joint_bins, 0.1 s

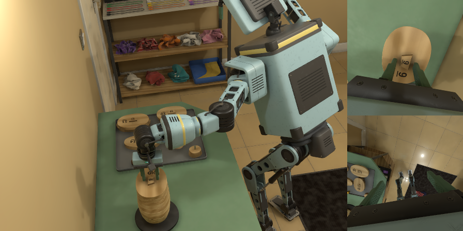R joints 140 19 -77 75 -73 115 -118, 513 -102 462, 0 0 -100, 0 -100 0, 110. L joints 105 128 -83 60 97 -91 78, -21 828 243, 0 0 -100, 57 82 0, 42. Torso joints 409. Base. Camera -1004 1352 1395, 66 -44 -61, -60 -79 -8

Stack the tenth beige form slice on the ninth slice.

128 128 128 128 128 128 128 255 127 131 130 146 129 128 139 98 128 128 128 128
